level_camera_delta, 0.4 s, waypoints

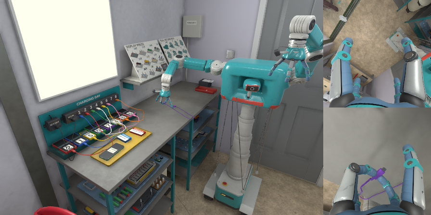R 8 631 1423, -11 99 9, 62 -1 78, 7, tips 0 -10 111, 76 0 122, 0 10 111, -84 0 118. L 567 254 863, -1 100 0, -83 -1 56, 126, tips 0 73 123, 73 0 123, 0 -73 123, -73 0 123. Base. Camera 741, -1 42 91, 100 2 0

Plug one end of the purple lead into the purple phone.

R500500500500501500493t500511491i500500500m500484486r499500499 L500500501500500499500m500500500 B625500504
